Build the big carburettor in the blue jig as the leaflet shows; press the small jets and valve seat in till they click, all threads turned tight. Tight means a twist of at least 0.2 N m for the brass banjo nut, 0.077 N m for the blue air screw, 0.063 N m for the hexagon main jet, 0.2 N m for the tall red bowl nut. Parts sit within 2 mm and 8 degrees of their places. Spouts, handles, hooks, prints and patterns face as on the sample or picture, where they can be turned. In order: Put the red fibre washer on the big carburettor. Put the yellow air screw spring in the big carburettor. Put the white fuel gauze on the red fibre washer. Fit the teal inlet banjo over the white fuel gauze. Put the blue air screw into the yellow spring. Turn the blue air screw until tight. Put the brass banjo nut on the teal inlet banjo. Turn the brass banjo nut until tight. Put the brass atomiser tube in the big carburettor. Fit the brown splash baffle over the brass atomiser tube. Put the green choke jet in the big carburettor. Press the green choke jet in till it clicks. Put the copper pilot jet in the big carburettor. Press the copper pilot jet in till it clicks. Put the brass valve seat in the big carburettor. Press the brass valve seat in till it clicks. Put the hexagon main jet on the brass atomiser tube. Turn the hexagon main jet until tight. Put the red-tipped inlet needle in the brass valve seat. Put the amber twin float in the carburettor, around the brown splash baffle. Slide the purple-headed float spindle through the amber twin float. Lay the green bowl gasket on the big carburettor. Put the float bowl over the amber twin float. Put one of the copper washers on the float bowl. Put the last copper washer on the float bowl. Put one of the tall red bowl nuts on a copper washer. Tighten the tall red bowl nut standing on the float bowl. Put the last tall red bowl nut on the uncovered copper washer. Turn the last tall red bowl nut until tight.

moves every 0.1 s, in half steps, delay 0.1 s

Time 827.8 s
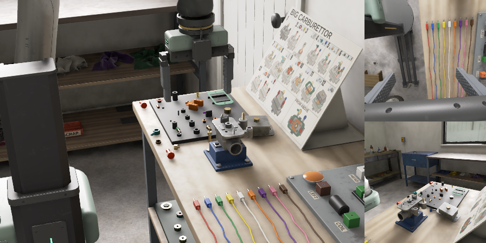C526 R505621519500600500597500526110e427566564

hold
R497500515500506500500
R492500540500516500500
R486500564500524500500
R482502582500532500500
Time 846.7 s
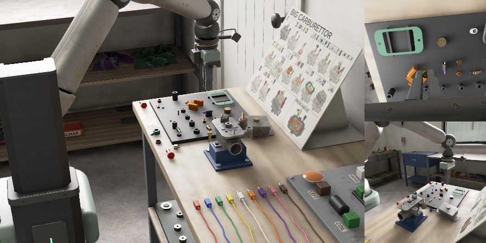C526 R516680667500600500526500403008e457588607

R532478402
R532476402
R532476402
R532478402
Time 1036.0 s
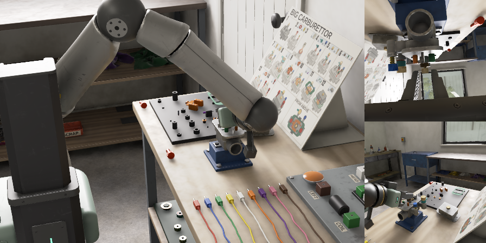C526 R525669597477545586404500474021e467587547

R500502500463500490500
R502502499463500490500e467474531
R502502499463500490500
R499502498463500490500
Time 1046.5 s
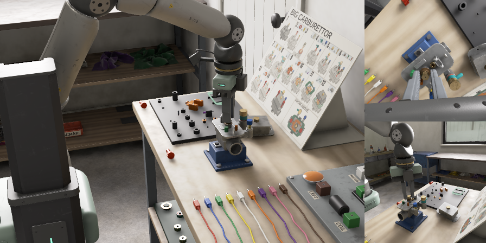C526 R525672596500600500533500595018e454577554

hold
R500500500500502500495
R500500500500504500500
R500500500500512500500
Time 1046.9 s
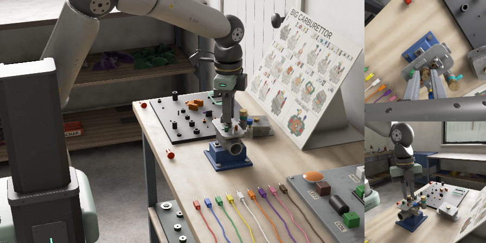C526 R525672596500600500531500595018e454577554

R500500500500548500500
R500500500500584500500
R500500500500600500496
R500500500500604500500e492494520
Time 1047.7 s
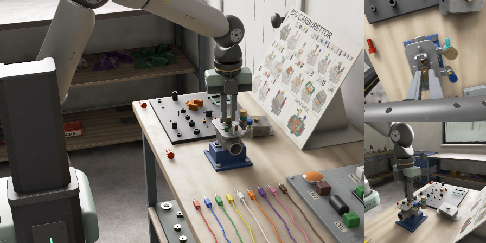C526 R525672596500600500600500501011e451574562

R500500500500604500497e496498514
R500500500500604500500
R500500500500604500500
R500500500500606500500
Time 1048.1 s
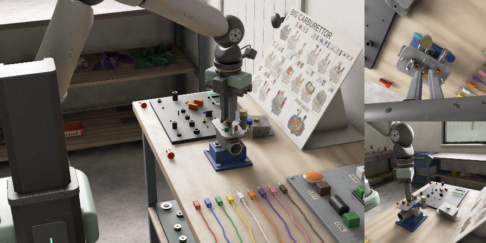C526 R525672596500600500571500430011e450574565

R500500500500606500500
R500500500500604500500e498498510
R500500500500604500500
R500500500500604500500
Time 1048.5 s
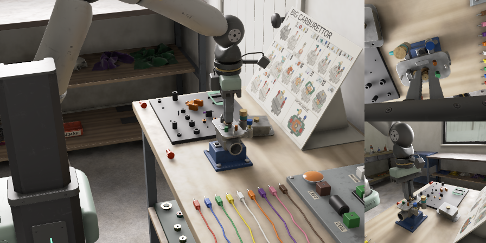C526 R525672596500600500499500400011e449573569

R500500500500604500500
R500500500500604500500
R500500500500604500500e498500508
R500500500500606500500
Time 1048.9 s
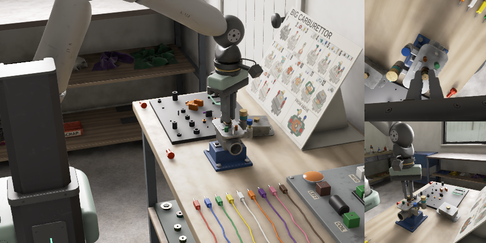C526 R525672596500600500428500431011e448573572

R500500500500606500500
R500500500500604500500
R500500500500604500500
R500500500500604500500
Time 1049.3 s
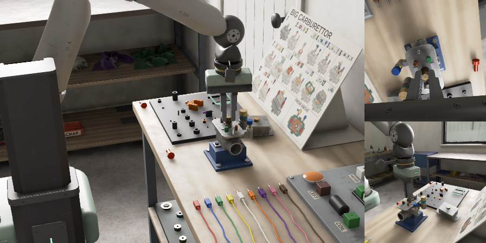C526 R525672596500600500400500503011e447573575

R500500500500604500500e498500508
R500500500500598500500
R500498500500560500500
R500498500500522500500
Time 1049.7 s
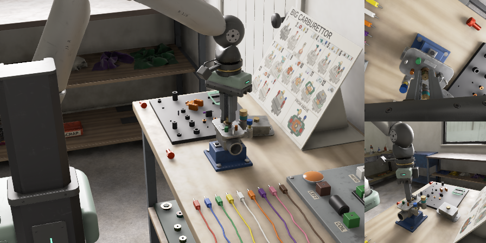C526 R525672596500600500428500569011e447573578

hold
hold
hold
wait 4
R500496500500496500508
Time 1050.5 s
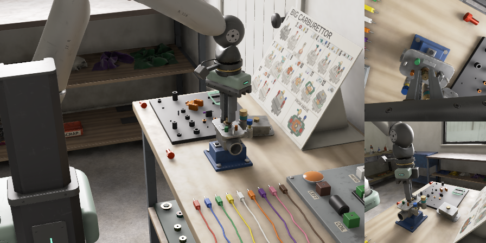C526 R525672596500600500431500572011e446573578

R500496500500488500500
R500498500500452500500
R500502500500416500500
R499502498500398500500
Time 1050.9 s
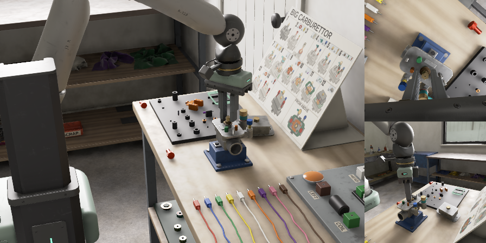C526 R525671596500600500415500552019e446573578

R500500500500394500500e504500482
R500500500500394500500
R500500500500394500500
R498500501500396500500
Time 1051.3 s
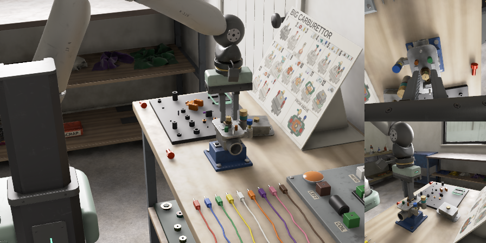C526 R525672596500600500403500475019e447573574

R500500500500396500500
R502500499500394500500e507502483
R500502500500394500500
R499502498500394500500
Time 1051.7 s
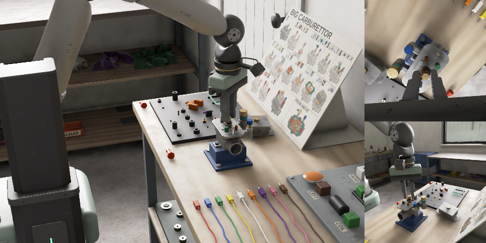C526 R525672596500600500451500413019e448573572

R498500501500394500500
R500500500500396500500e507502483
R500500500500396500500
R500500500500394500500
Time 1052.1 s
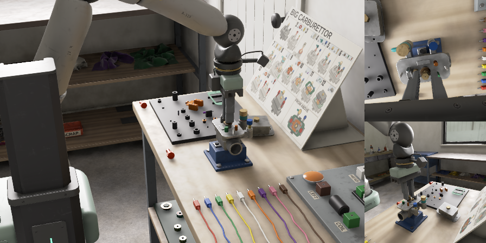C526 R525672596500600500528500404019e449573569

R501500502500394500500
R500500500500394500500e508504480
R500500500500396500500
R500500500500396500500
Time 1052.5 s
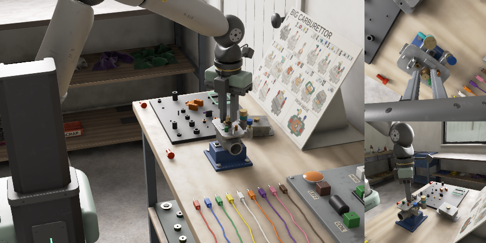C526 R525672596500600500589500454019e450574565

R500500500500394500500
R500500500500394500500e508506477
R500500500500394500500
R500500500500394500500
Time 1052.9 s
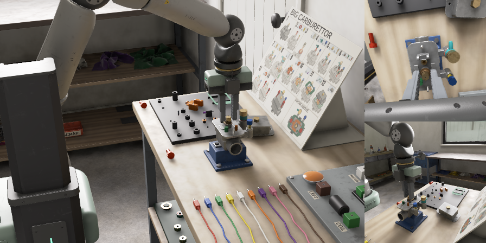C526 R525672597500600500595500531019e452575561

R500500500500394500500
R500502500500396500500e512508471
R500500500500402500500
R499500498500440500500
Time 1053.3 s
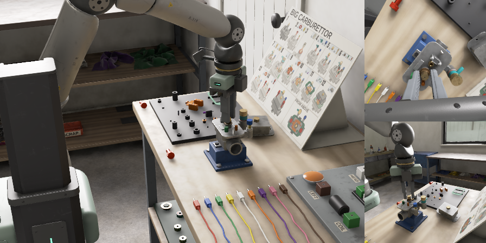C526 R525672597500600500544500590019e454576556

R500500500500480500500
hold
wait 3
R500502500
hold
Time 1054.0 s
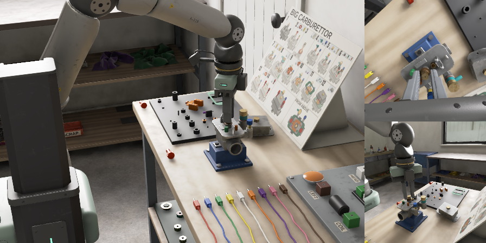C526 R525672596500600500528500596019e454577554

hold
hold
R500500500500502500495
R500500500500510500500
R500500500500546500496
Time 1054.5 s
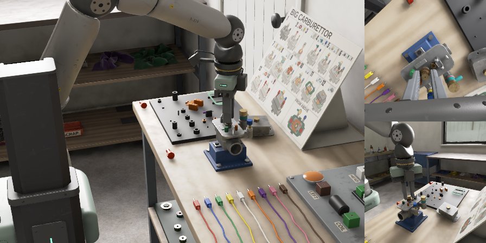C526 R525672596500600500528500596014e454577554

R500500500500584500500
R500500500500602500497
R500500500500606500500e490494519
R500500500500606500497
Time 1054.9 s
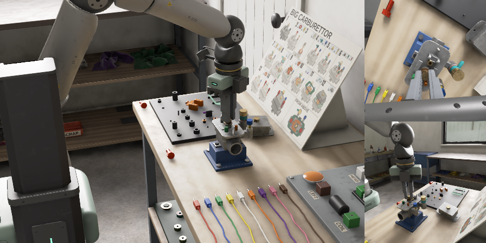C526 R525672596500600500573500568011e453575558

R500500500500604500500
R500500500500604500500
R500500500500606500500
R500500500500606500500e494496514
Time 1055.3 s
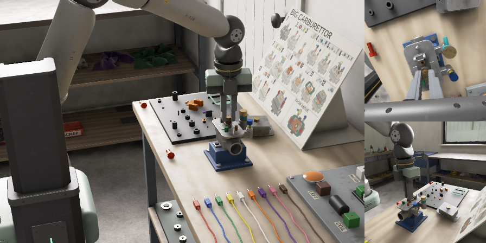C526 R525672596500600500600500495011e451574563

R500500500500604500500
R500500500500604500500
R500500500500606500500
R500500500498606501500
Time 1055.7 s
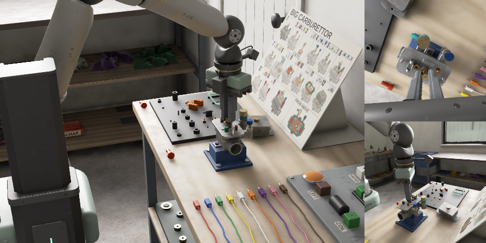C526 R525672596500600500566500425011e450573567

R500500500498604501500e498500510
R500500500500604500500
R500500500500606500500
R500500500500606500500
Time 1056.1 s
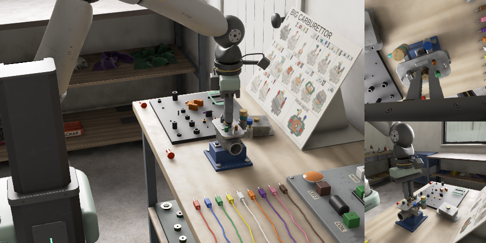C526 R525672596500600500492500400011e449573570

R500500500500604500500
R500500500500604500500
R500500500500606500500e497498506
R500500500500606500500
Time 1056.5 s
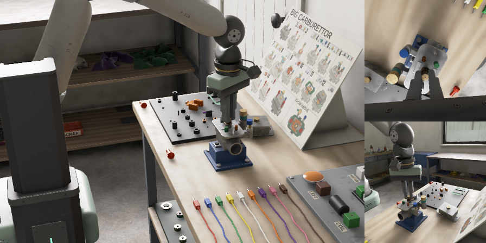C526 R525672596500600500423500436011e448573573

R500500500500604500500
R500500500500604500497
R500500500498604501500
R500498500498606501500
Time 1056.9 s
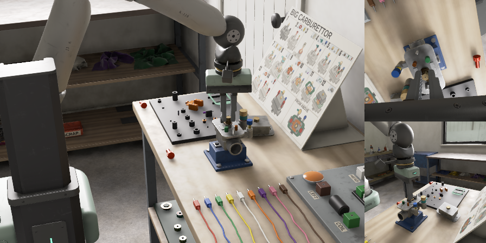C526 R525672596500600500401500511011e447573576

R500498500500598500500e497500506
R500498500500562500500
hold
hold
